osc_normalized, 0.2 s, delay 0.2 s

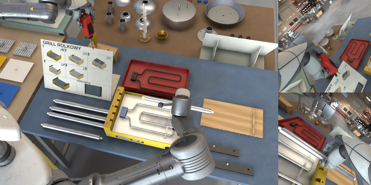R 727 -186 177, 6 3 -100, 89 45 6, 19, tips 16 33 134, 25 68 135, 7 68 135, -11 68 131. L 643 298 479, 0 0 -100, -100 0 0, 36, tips 14 -24 134, 26 -75 135, 7 -76 135, -11 -47 60. Base. Camera 148 -504 1280, 38 39 -84, 66 -75 -4

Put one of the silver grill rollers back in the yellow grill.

[-0.086, 0.279, -0.003, -0.011, 0.025, -0.006, 0.93, 0.000, 0.000, 0.000, 0.000, 0.000, 0.000, 0.000, 0.000, 0.000, 0.000, 0.000, 0.000, 0.000, 0.000, 0.000, 0.000, 0.000, 0.000, 0.60, 0.000, 0.000, 0.000, 0.000, 0.000, 0.000, 0.000, 0.000, 0.000, 0.000, 0.000, 0.000, 0.000, 0.000, 0.000]
